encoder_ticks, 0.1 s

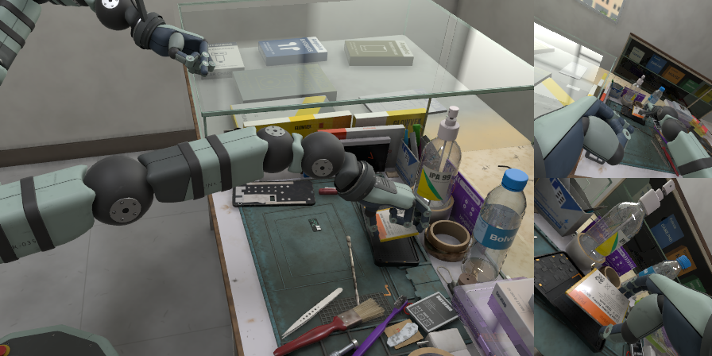R joints 100 -12 3 17 27 -32 -3, 783 -142 64, 22 -12 -97, 95 -18 24, 57, tips 12 5 104, 20 74 105, 5 74 105, -9 36 47. L joints 142 57 68 123 37 4 40, 503 86 269, 22 -92 -31, -92 -31 24, 0, tips 18 -37 67, 15 -40 104, 5 -37 62, -8 -34 56. Torso joints 526. Camera 447 -674 620, 17 78 -61, 98 -21 0
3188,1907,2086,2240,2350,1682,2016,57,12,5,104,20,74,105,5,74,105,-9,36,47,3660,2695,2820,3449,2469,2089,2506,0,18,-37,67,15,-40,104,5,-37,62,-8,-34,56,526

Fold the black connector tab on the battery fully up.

3181,1908,2075,2246,2338,1690,2031,42,14,39,97,19,55,104,5,58,103,-8,36,47,3661,2694,2820,3448,2469,2088,2506,0,18,-37,67,14,-41,105,5,-36,62,-8,-34,56,525
